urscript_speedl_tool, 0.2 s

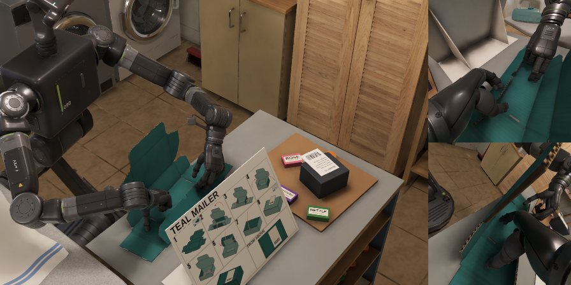R -203 1405 1252, 8 100 -1, 38 -2 92, 96, tips 15 -11 122, 24 104 125, 6 106 125, -10 40 66, -21 39 59. L -73 1370 1374, -49 86 -12, -33 -6 94, 37, tips 15 -21 125, 23 -72 125, 6 -74 125, -10 -40 66, -21 -39 60. Base. Camera 2279, -1 66 75, 100 1 0

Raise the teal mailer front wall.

speedl(in_tool([0.000, 0.000, 0.000, 0.00, 0.00, 0.00]), a=5) # right
rq_move(28) # right
set_thumb([0.000, 0.000, 0.000]) # right
set_index([0.000, 0.000, 0.000]) # right
set_middle([0.005, -0.005, 0.000]) # right
set_ring([0.000, 0.000, 0.000]) # right
set_little([0.000, 0.000, 0.000]) # right
speedl(in_tool([-0.029, -0.091, -0.096, 0.29, 0.02, 0.12]), a=5) # left
rq_move(167) # left
set_thumb([0.000, 0.000, 0.000]) # left
set_index([0.000, 0.000, 0.000]) # left
set_middle([0.000, 0.000, 0.000]) # left
set_ring([0.000, 0.000, 0.000]) # left
set_little([0.000, 0.000, 0.000]) # left
set_base([0.000, 0.000, 0.00])
